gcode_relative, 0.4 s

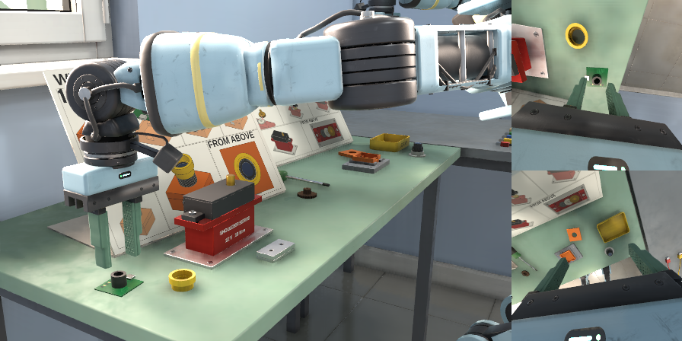R 578 -129 242, 0 0 -100, 0 -100 0, 110. L 348 773 49, -1 0 -100, -17 99 0, 37. Base. Camera -238 1078 330, 70 -66 -26, -68 -73 0

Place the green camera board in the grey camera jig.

T2 G91 G1 X1.7 Y0.7 Z-16.5 A-0.5 B0.1 C0.0 S35.0
